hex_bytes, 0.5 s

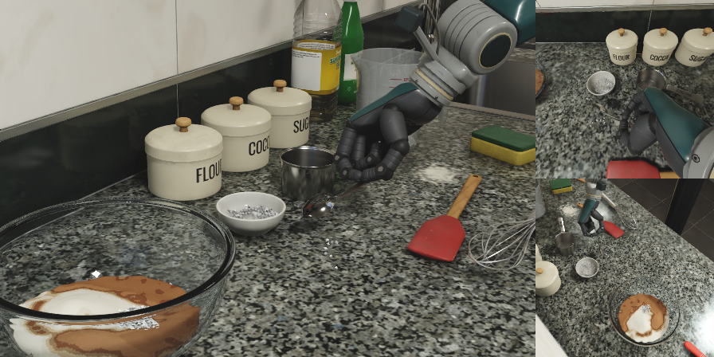R 122 334 788, -23 81 -54, -67 27 69, 0, tips 19 38 106, 20 51 108, 7 44 66, -10 42 58, -21 41 53. Camera 391, 1 38 92, 100 -2 0

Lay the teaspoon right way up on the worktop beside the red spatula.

6437C37FCA2468C4E2FFF800800800800800800800800800800800800800800800
